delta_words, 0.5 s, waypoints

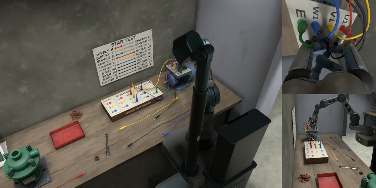R 246 1057 1514, 4 90 43, 8 -43 90, 0, tips 0 -24 157, 12 0 151, 0 -24 98, -8 0 149. Base. Camera 2006, -4 67 74, 100 7 0

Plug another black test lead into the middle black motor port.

R left 1 down 5 near 1 tipaway 0t500489500i509500502m500500500r489500504 B500500500
